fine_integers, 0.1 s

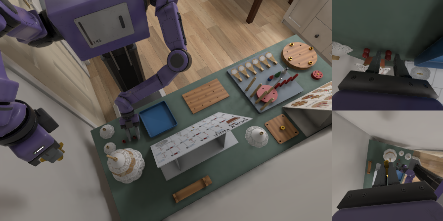R 601 -205 588, 9 -17 -98, -88 -47 0, 10. L 451 -95 21, 70 -15 -70, 21 98 0, 36. Camera 768 14 973, -38 10 -92, 39 92 -6
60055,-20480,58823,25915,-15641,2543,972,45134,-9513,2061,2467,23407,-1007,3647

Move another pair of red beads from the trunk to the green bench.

60058,-20466,58827,25915,-15640,2544,16,44902,-9473,2310,2467,23410,-1007,3648
